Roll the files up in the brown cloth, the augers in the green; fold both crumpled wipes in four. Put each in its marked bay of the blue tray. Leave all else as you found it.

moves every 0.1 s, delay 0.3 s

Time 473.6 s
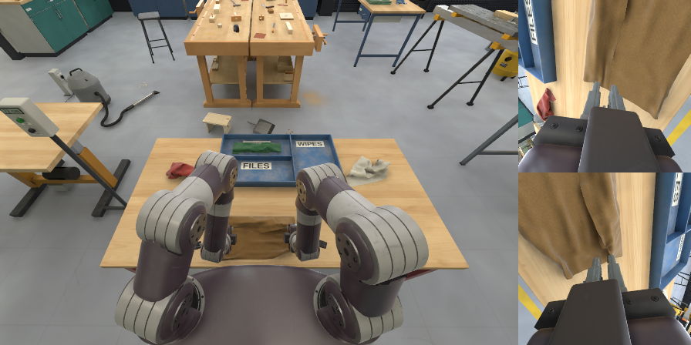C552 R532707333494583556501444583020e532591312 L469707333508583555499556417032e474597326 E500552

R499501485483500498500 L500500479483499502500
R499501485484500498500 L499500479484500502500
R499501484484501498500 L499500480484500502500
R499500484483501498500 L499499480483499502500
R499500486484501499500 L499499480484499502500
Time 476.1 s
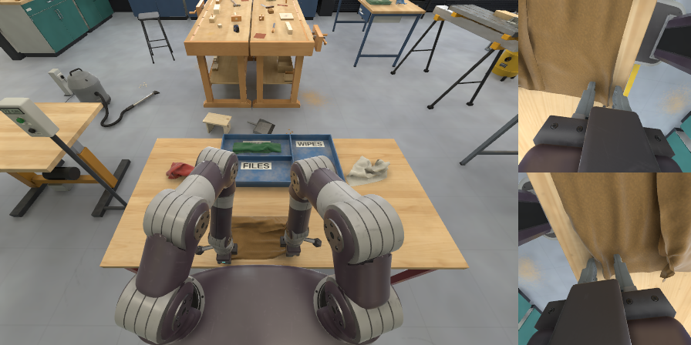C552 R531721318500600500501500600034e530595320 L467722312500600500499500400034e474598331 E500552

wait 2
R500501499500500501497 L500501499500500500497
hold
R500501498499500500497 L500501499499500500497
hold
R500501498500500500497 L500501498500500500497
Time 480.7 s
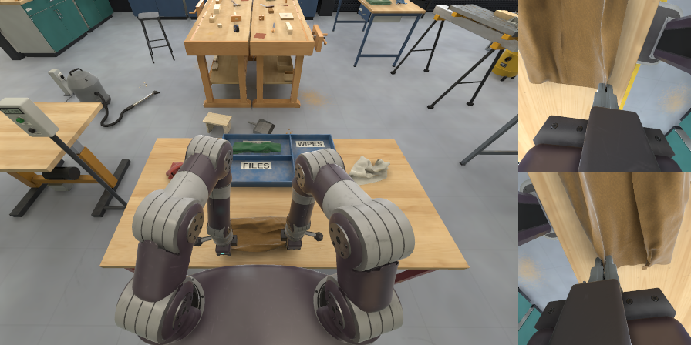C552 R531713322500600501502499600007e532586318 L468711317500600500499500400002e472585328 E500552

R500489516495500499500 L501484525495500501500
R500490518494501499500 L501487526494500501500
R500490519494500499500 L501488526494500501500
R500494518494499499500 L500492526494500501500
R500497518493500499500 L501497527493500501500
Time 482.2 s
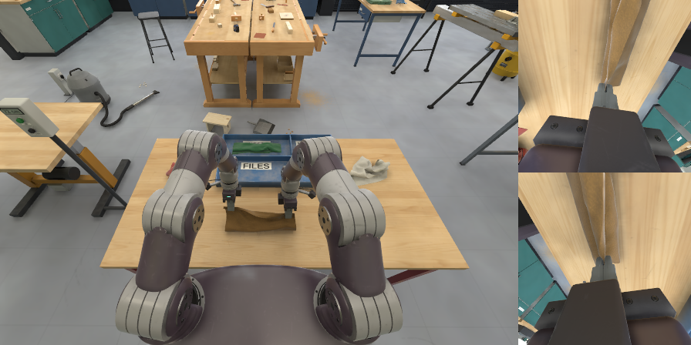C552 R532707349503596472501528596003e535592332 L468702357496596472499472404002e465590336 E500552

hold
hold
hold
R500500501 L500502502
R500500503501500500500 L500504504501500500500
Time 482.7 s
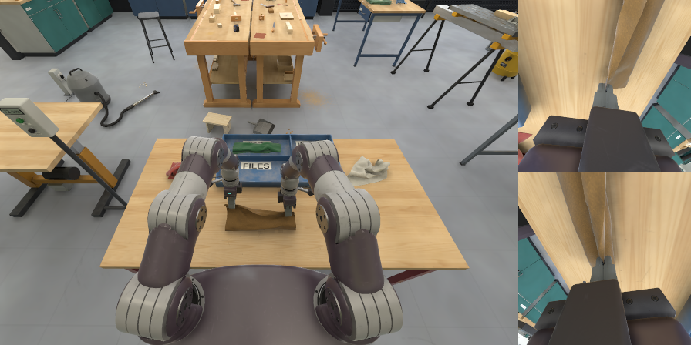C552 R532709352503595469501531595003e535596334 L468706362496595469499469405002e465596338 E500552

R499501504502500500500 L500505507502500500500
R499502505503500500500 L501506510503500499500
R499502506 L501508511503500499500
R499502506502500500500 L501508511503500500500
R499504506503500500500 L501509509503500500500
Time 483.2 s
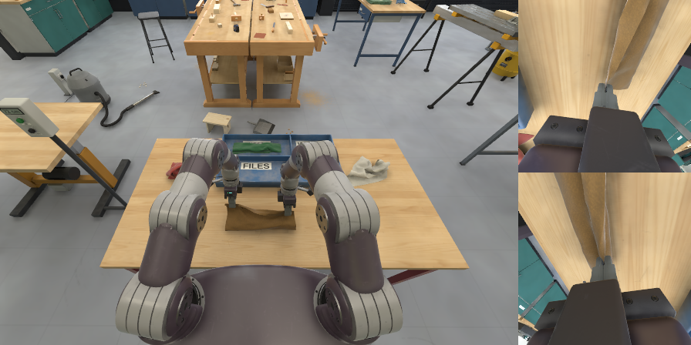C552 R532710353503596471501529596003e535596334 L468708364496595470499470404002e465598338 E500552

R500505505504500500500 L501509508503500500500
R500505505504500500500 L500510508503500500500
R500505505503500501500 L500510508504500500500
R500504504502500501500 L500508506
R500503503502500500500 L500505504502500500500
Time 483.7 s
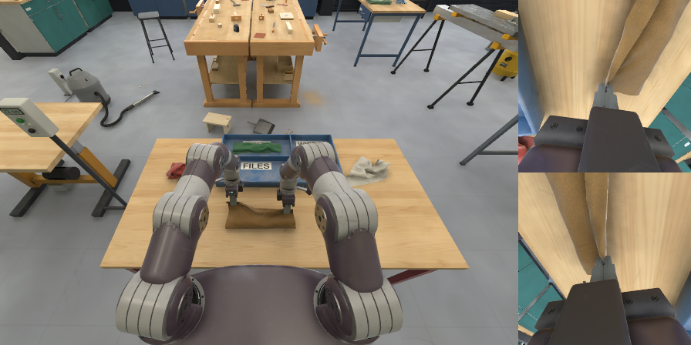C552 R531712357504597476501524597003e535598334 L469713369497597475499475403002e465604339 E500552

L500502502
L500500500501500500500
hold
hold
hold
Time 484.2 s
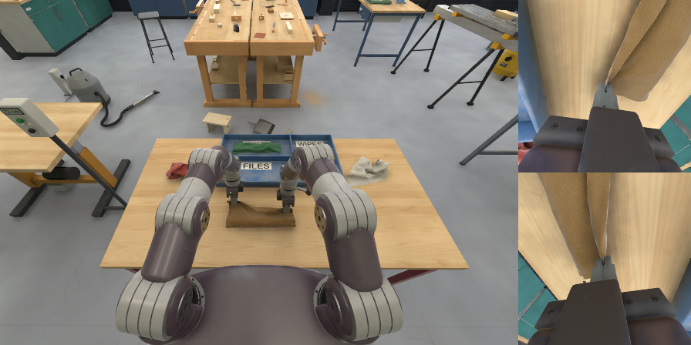C552 R531714359503598479501521598003e535600334 L469717373497598479499479402002e465608340 E500552

hold
R500503501 L500501500
R500507502 L500504500
R500508503 L500505500
R500507503 L500505500
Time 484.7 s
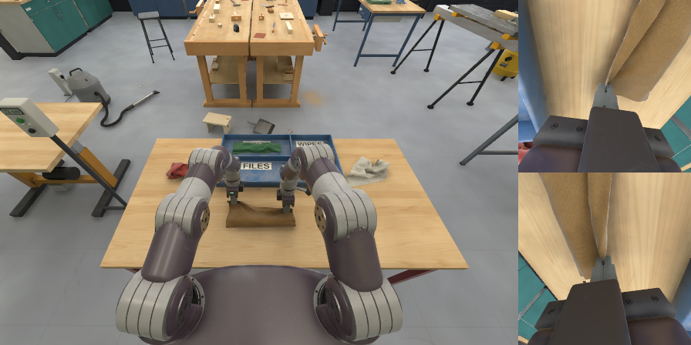C552 R531714359503598479501521598003e535599334 L469717373497598479499479402002e465608340 E500552

R501504501
hold
R500499499
hold
hold
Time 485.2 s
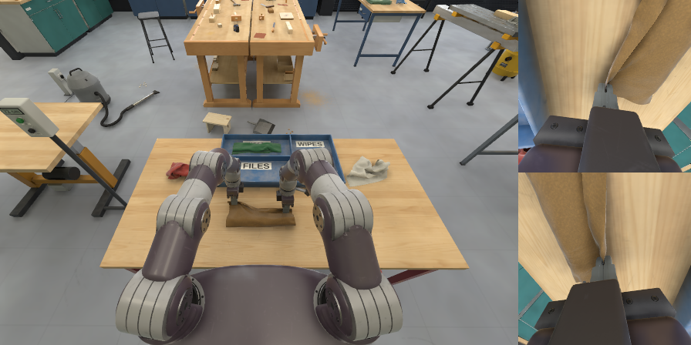C552 R531718361503598479501521598003e535604335 L469719373497598479499479402002e465611340 E500552

hold
R500499499500500500523 L500499499500500500526
hold
hold
hold
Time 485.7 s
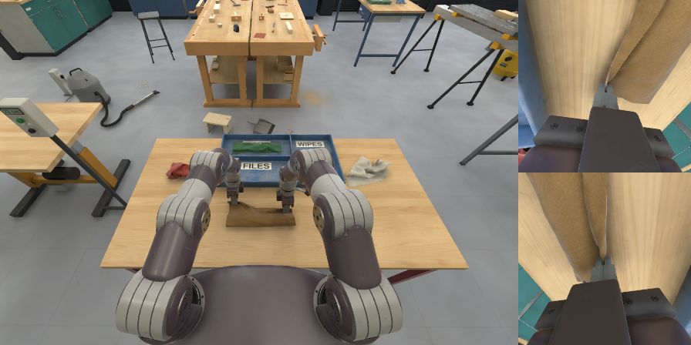C552 R531718361503598479501521598003e535604335 L469719373497598479499479402002e465611340 E500552

hold
hold
hold
hold
hold
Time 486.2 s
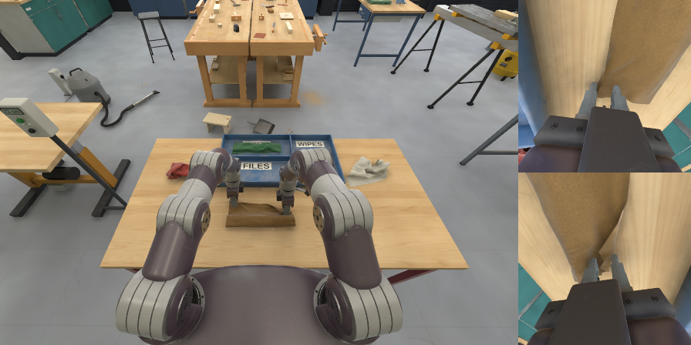C552 R531718361503598479501521598026e535604335 L469719373497598479499479402028e465611340 E500552

R500497502501500500500 L500496501501500500500
R500493504502500500500 L500493503502500500500
R500489506503500501500 L500489505503500499500
R500487506504501501500 L500485506504500499500
R500485504506501501500 L500484502506500499500
R500485500507500501500 L500484499507500499500
R500487498507500501500 L500486497506500500500
R500490498505500501500 L500489497505500500500
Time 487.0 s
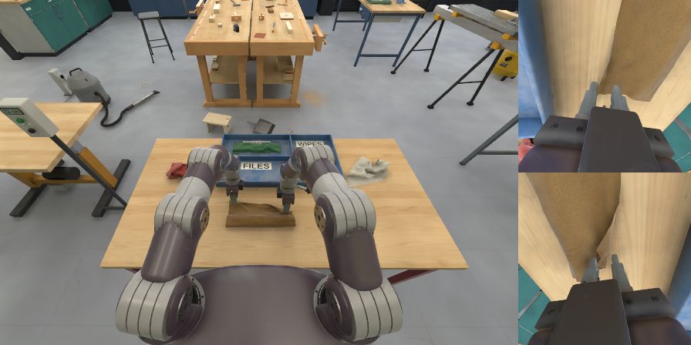C552 R531715363502598482501518598026e536600335 L469716375498598483499483402028e464606339 E500552

R500494499 L500494498
hold
hold
hold
R496499495501500500540 L503498492501500500540
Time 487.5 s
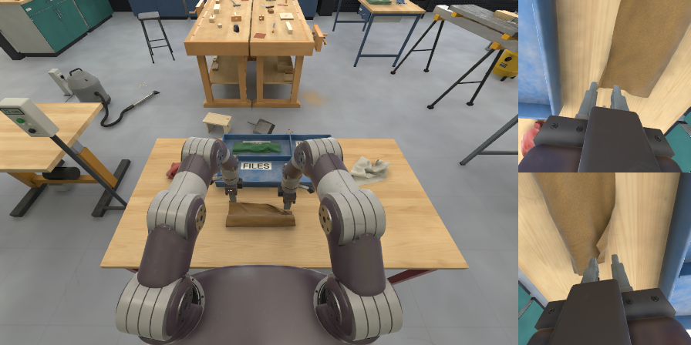C552 R531709364500600493501507600026e536592332 L469709376499600493499493400028e464596338 E500552

R491498491502500500540 L507498484502500500540
R486497487503500500540 L512497475503500499526
R483497484504500501514 L515496469504500499500
R481498483504500501500 L517497467504500500500
R481500481503500500500 L516498467503500500500
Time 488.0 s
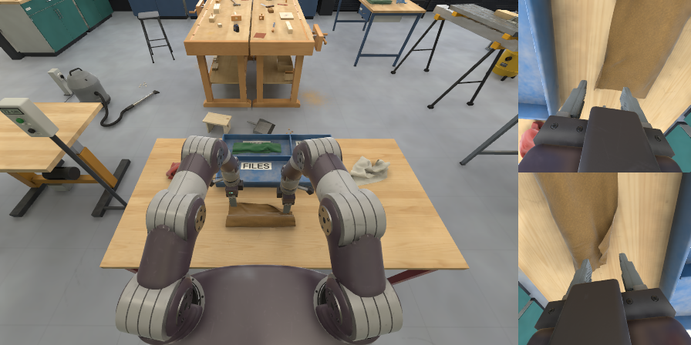C552 R530709362501600494501506600066e535591331 L470709372499600494499494400068e465594336 E500552

R479501480 L516501469
R479503481 L515504472
R486510486 L510510481
R493516492500500501500 L504516490
R497519497 L501519497
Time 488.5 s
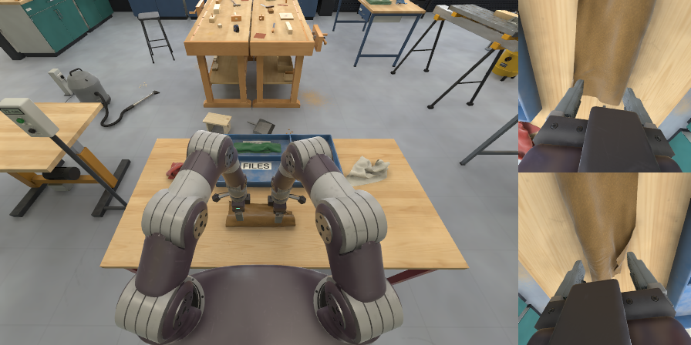C552 R519708354501600500501500600080e527587327 L479708356499600501499501400074e473586331 E500552

R499518499 L501518499
R500515499 L500515499
R501511498 L500511499
R500507499 L500508498
R500505499 L500505499
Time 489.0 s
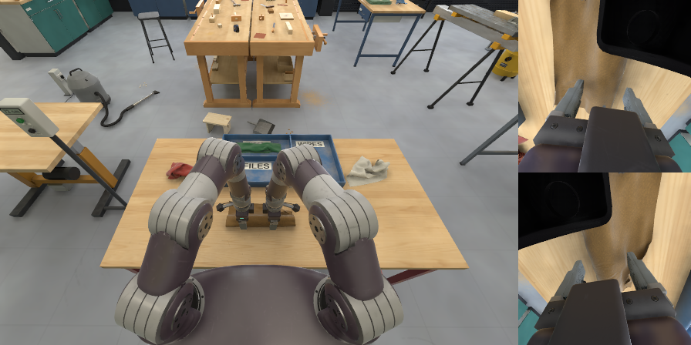C552 R515716350500600500501500600080e523594327 L482716351500600500499500400074e477592332 E500552

hold
hold
hold
R500499499500500500495 L500499499500500500495
hold
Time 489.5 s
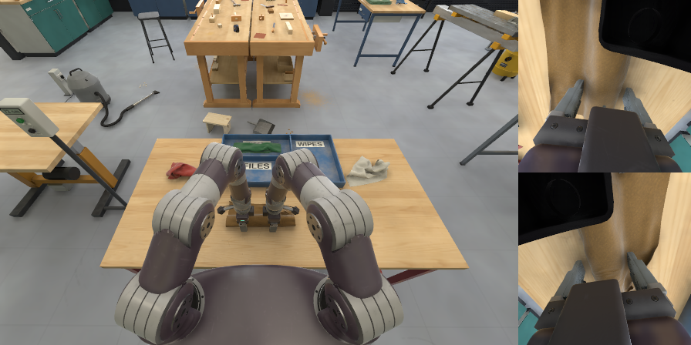C552 R515721350500600500501500600080e523598328 L482721351500600500499500400074e477597332 E500552

L500500499500500500495
R500499499500500500495
L500499499500500500495
R500500499500500500495
L500499499500500500495
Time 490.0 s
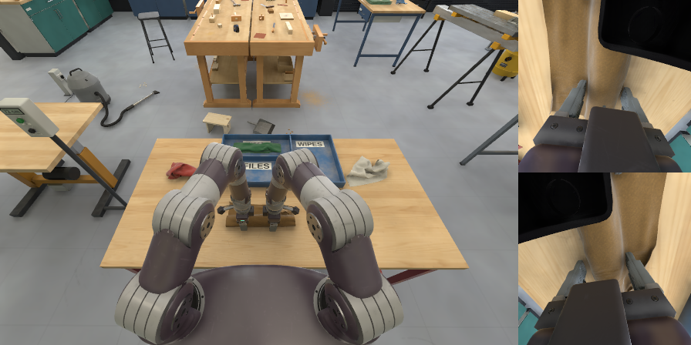C552 R515721350500600500501500600075e523598328 L482721351500600500499500400066e477597333 E500552

R500499499500500500495
L500499500500500500495
R500499499500500500495
L500499499500500500495
R500500499500500500495
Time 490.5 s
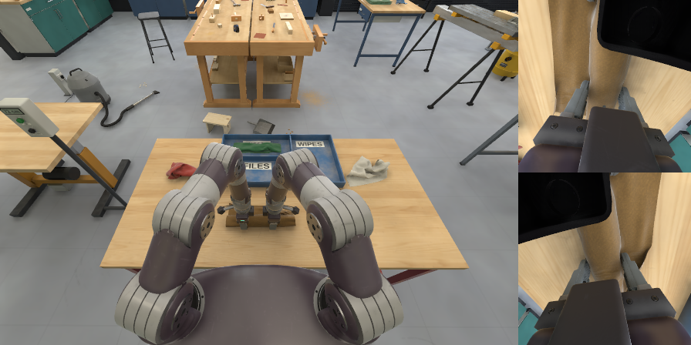C552 R515721350500600500501500600060e523598328 L482721351500600500499500400056e477597333 E500552

R500500499 L500499499501500500495
R500500499500500500495
L500499499500500500495
R500499499500500500495
L500500499500500500495
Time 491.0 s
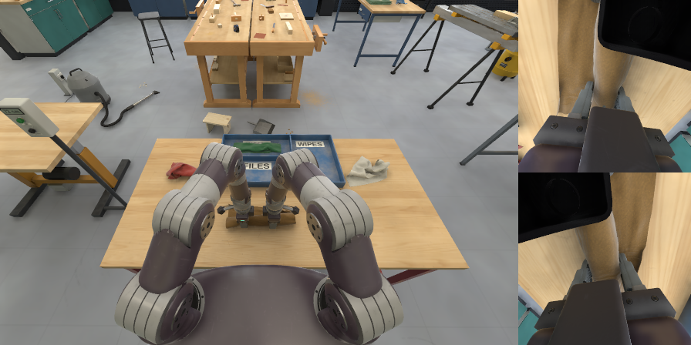C552 R515721350500600500501500600047e523598328 L482721351500600500499500400042e477597333 E500552

R500499499500500500495
L500499499500500500495
hold
R500499500 L500499499500500500495
hold
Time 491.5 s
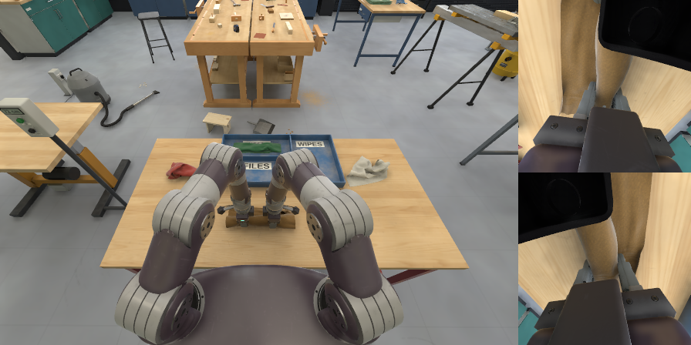C552 R515721349500600500501500600044e523598328 L482721351500600500499500400032e477597332 E500552

L500499498500500500495
hold
hold
hold
R500499500501500500492 L500499499500501500492
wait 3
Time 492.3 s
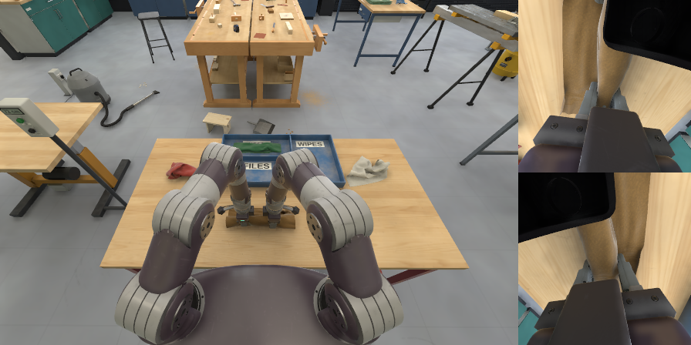C552 R515721349500600500501500600045e523598328 L482721351500600500500500400028e477597332 E500552

hold
R500497499 L500497499
R500494499 L500494499
R500491499 L500491498
R500489499 L500489498
R500488500 L500488499
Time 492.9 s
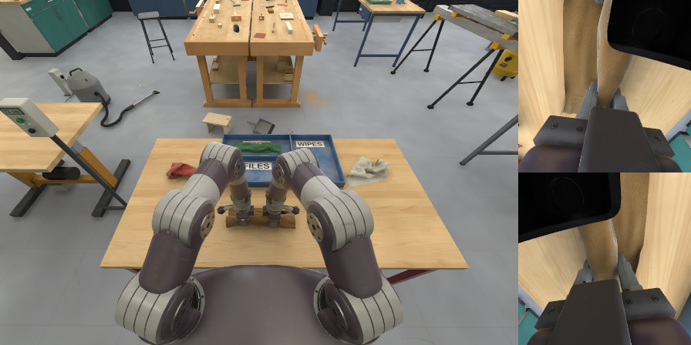C552 R515721349500600500501500600044e523598328 L482721351500600500500500400027e477596332 E500552

R500487500 L500488499500501500492
R500487500 L500489499500500500492
R500488499 L500489499
R500489499 L500490499
R500492499 L500493499
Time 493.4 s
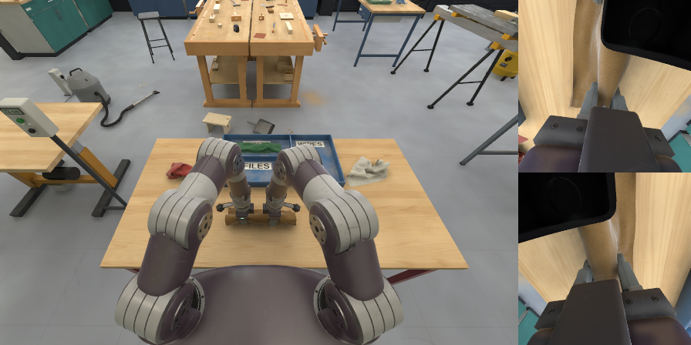C552 R515715350500600500501500600044e523593327 L482715351500600501499501400025e476591331 E500552

L500496499
hold
R500498500
hold
R500498499
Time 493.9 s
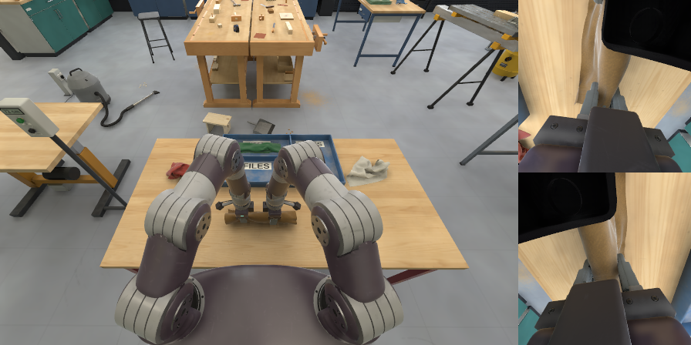C552 R515712350500600500501500600044e523589326 L482712351500600500499500400025e476588330 E500552

hold
R500499499500501500500
hold
hold
hold
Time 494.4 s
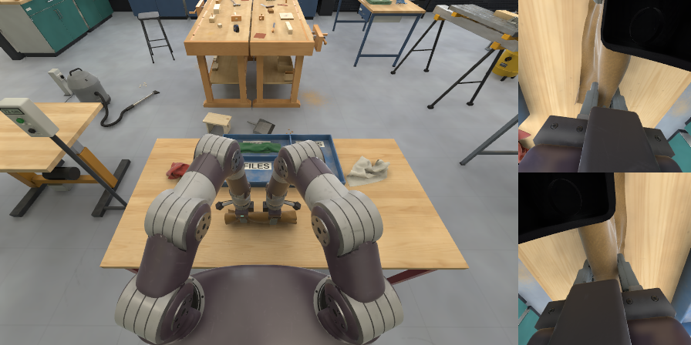C552 R515712350500600500501500600044e523589326 L482712351500600500499500400025e476588330 E500552

hold
hold
hold
hold
hold
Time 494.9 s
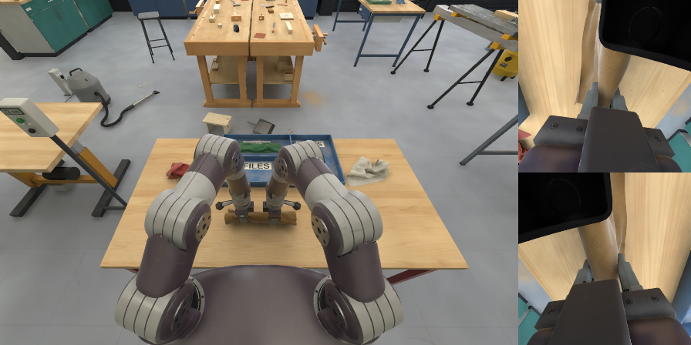C552 R515712350500600500501500600045e523589326 L482712351500600500499500400025e476588330 E500552

hold
hold
hold
hold
hold
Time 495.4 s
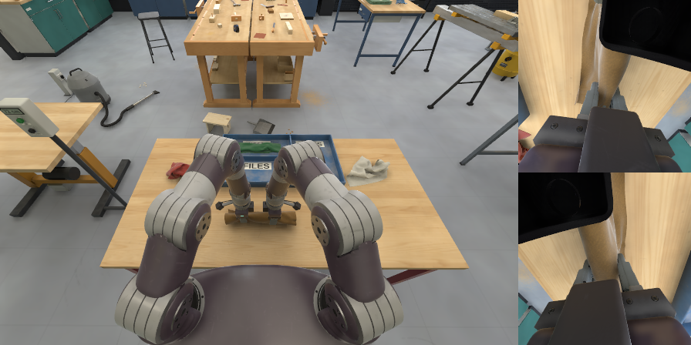C552 R515712350500600500501500600045e523589326 L482712351500600500499500400025e476588330 E500552

hold
hold
hold
R500497500 L500498499
R500492500 L500493500
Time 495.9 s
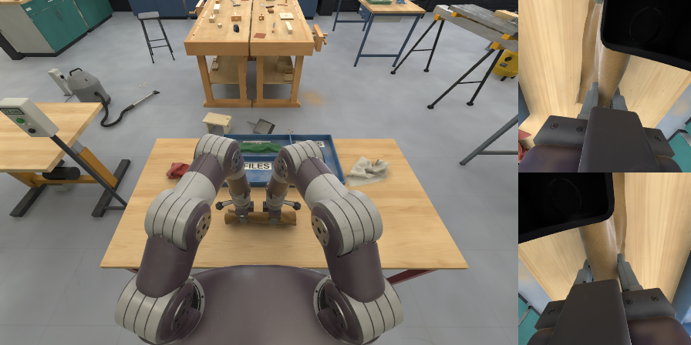C552 R515712349500600500501500600044e523589326 L482712351500600500499500400024e476588330 E500552

R499487502 L500487501
R499480503 L499481502
R499474504 L499475503
R499472505 L499472504
R499472504 L498473504
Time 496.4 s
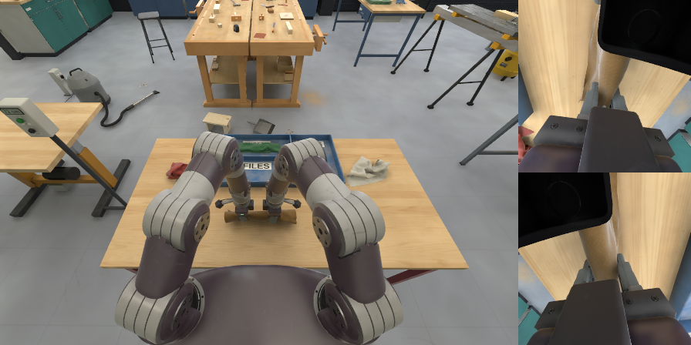C552 R515708350500600500501500600044e524587325 L482708351500600500499500400024e476586329 E500552

R499472504 L498473504
R498473505 L499473504
R499478504 L500478504
R499484503 L500485502
R500491501 L500492500
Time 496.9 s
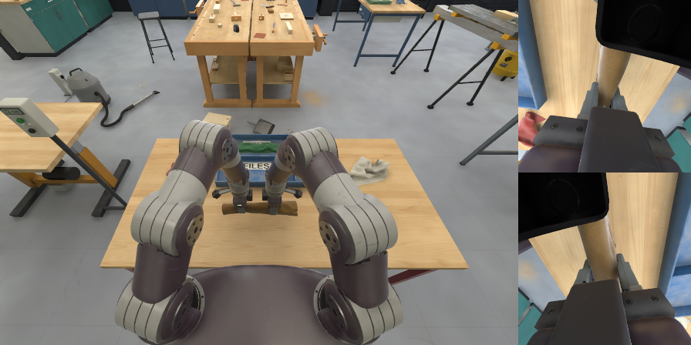C552 R515695353500600500501500600043e525576322 L481695354500600501499501400024e473574326 E500552

hold
hold
L500499499
hold
hold
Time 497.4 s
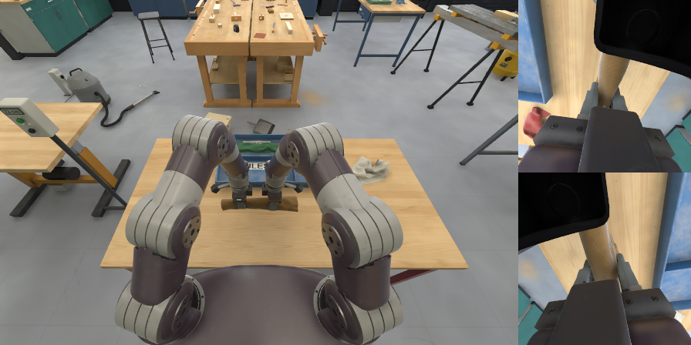C552 R514688354500600500501500600043e526572320 L481689355500600500499500400024e472570323 E500552

hold
hold
hold
B502500500
B504500500
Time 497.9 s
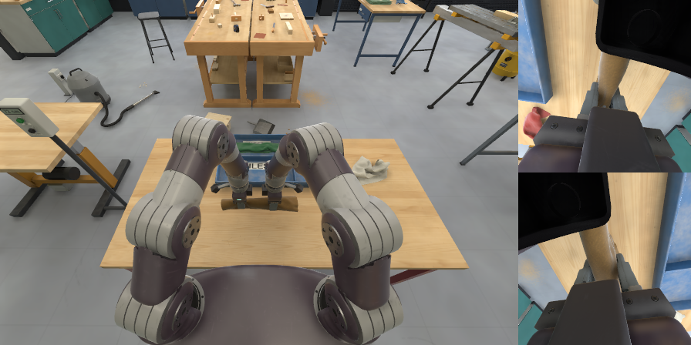C552 R514688354500600500501500600043e526572320 L481689356500600500499500400024e472570323 E500552

B506501500
B507501500
B508501500
B508500500
B509500500
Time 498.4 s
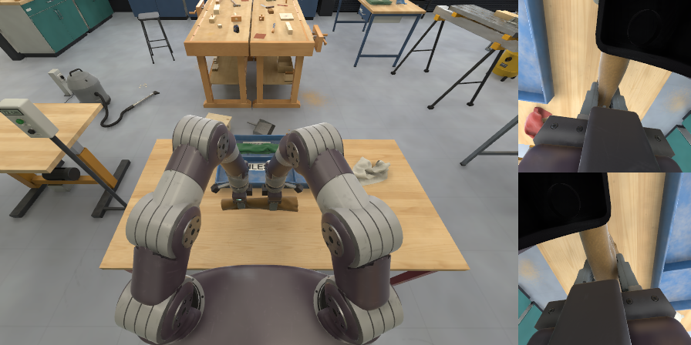C552 R514688355500600500501500600043e526572320 L481689356500600500499500400024e472570323 E500552

R500498498500500500492 B510501500
R500499499500500500492 B511501500
B510501500
R500499499500500500492 L500499499 B497500500
hold
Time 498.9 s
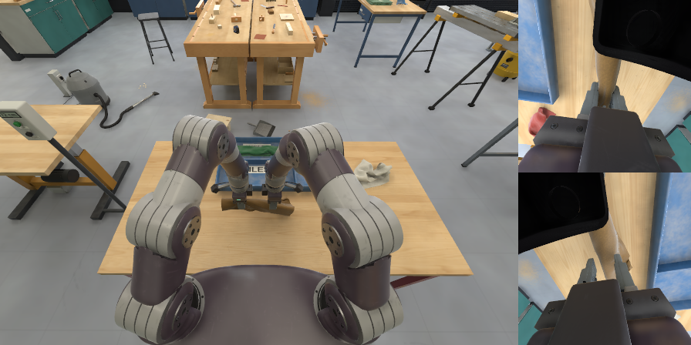C552 R514688355500600500501500600029e526572319 L481689356499600500499500400024e472570323 E500552

R500496493501500500492
hold
R500502503499500500495
hold
R500500501500500500497
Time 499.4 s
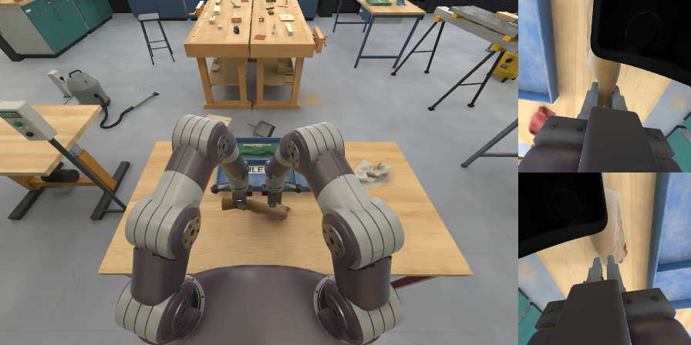C552 R514687355500600501501499600013e526571320 L481688355499600501499501400024e472569324 E500552

hold
hold
hold
hold
hold
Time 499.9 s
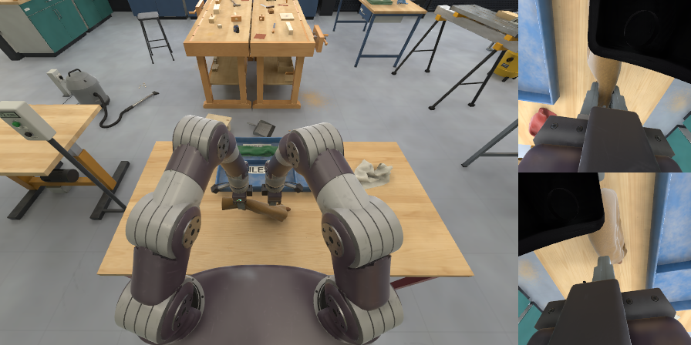C552 R514688354500600500501500600000e526572319 L481689355499600500499500400024e472570323 E500552

hold
hold
hold
hold
hold
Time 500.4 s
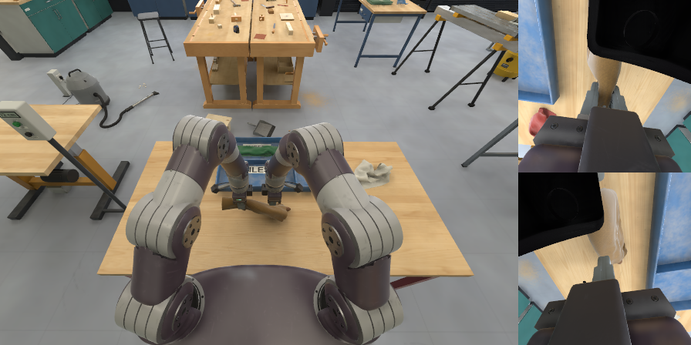C552 R514688354500600500501500600000e526572319 L481689355499600500499500400024e472570323 E500552

hold
hold
L500499499
hold
hold
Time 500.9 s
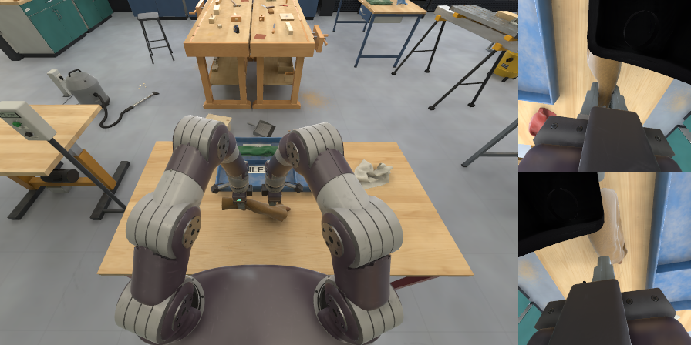C552 R514688355500600500501500600000e526572320 L481689355499600500499500400024e472570323 E500552

hold
hold
hold
hold
R509500499 L499504499
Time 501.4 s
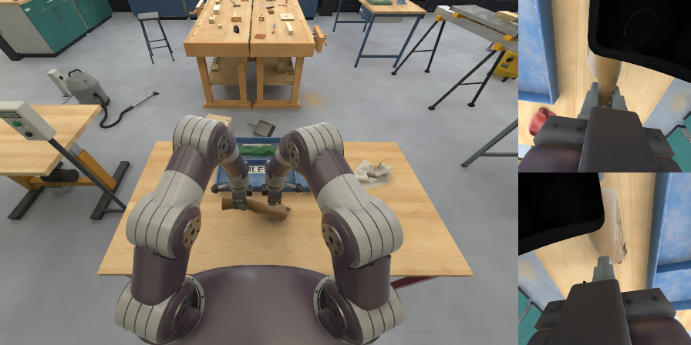C552 R514688355500600500501500600000e526572320 L481689355499600500499500400024e472570323 E500552

R519501499 L498511498
R531502500 L497518498
R538503500 L495523498
R539505500 L495523498
R537508501 L495522497
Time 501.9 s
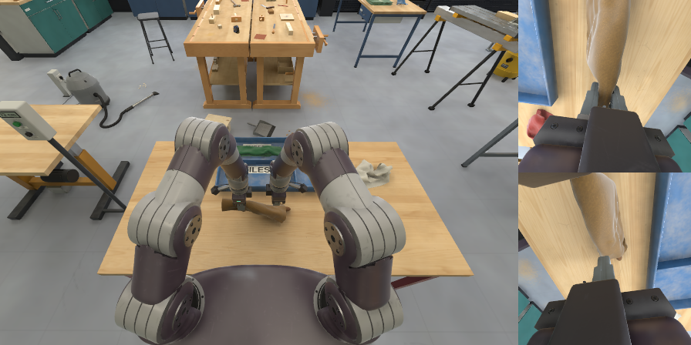C552 R520689355500600500501500600000e529572320 L481692355500600500499500400024e472572325 E500552

R532514500500500499500 L496522496
R527518500 L497521496
R525519501 L497519496
R524518501 L497519496
R518515501 L498517495
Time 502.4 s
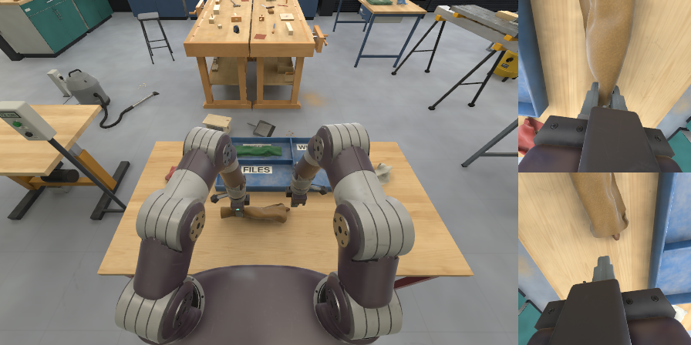C552 R538694355499600500501500600000e540574323 L478706354500600500499500400024e472582329 E500552

R511512500 L498515495
R507511499 L498513495
R505509499 L498512495
R504507499 L499510496
R503505499 L499507496
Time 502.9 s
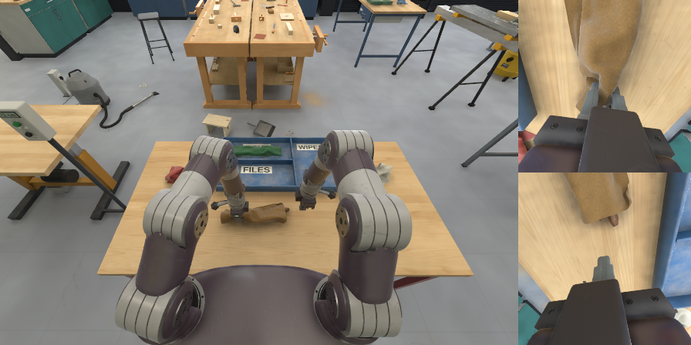C552 R548703356499600500501500600000e547582327 L477716352500600500499500400024e472591332 E500552

L499503498
hold
hold
hold
hold
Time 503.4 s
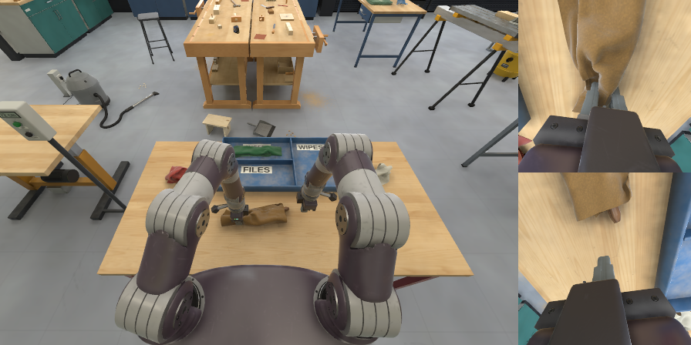C552 R550706356500600500501500600000e549585329 L476719351500600501499501400024e472594333 E500552

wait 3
R491507502500500500540
R484514503500500500540
R488511502500500500540
R495503500501500500540
R499499499501500500540
R500499499500500500540
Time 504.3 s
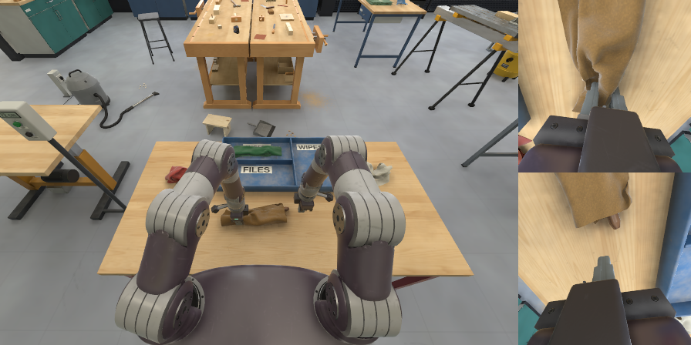C552 R546709357500600500501500600000e546588330 L476719351500600501499501400024e472594333 E500552

R500499499500500500540
R500499499500500500540
R500499499500500500531
hold
hold
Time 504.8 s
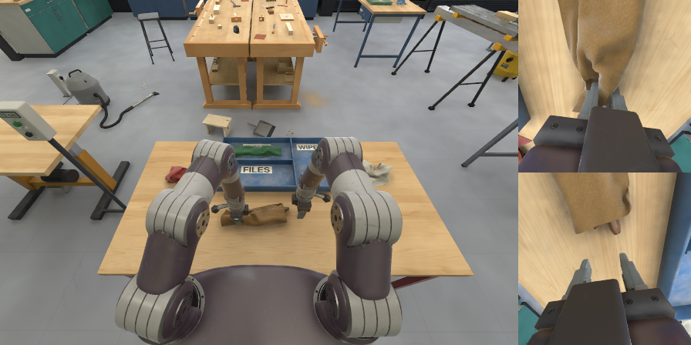C552 R545710357500600500501500600061e545589330 L476719351500600501499501400024e472594333 E500552

R498501504500497500492 L500502498500500500522
R497503508500494500500 L500501498
R495506513500490500492
R494508515500487500500
R495509513501489500492 L499498499
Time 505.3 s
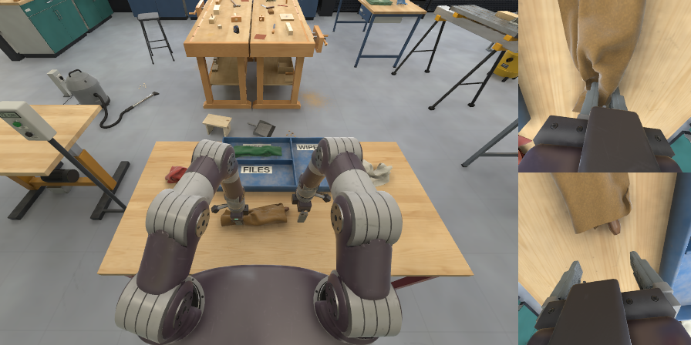C552 R545711358500600500499500600084e545589331 L476719351500600501499501400029e472595333 E500552

R496510508501493500500
R498511504501496500492
R499511502 L500499499
R499510500500500500492
R499507499
